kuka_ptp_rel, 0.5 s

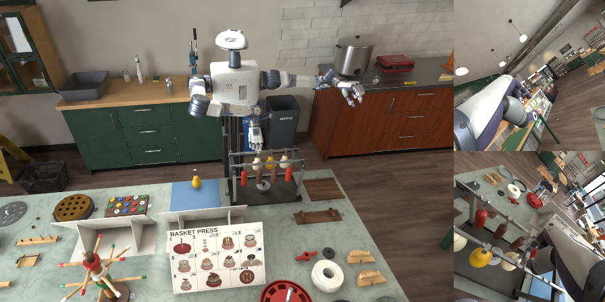R joints 98 2 -108 114 56 -86 118, 422 87 306, 0 0 -100, 100 1 0, 3, tips 15 33 124, 16 58 125, 7 46 62, -10 43 56, -22 42 51. L joints 138 107 -110 123 -142 50 -133, 498 540 619, 72 26 -64, -60 -22 -77, 17, tips 15 -24 124, 15 -69 126, 7 -43 74, -10 -40 66, -22 -39 60. Torso joints 888. Base. Camera 1625 -167 1274, -78 5 -62, 9 100 -3

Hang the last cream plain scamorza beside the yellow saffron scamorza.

R: PTP_REL {A1 0.62, A2 -1.23, A3 -0.03, A4 2.15, A5 1.21, A6 -1.61, A7 2.51}
R: GRIP(0.0)
L: PTP_REL {A1 0.02, A2 -0.05, A3 0.05, A4 -0.07, A5 0.10, A6 0.02, A7 -0.07}
L: GRIP(17.0)
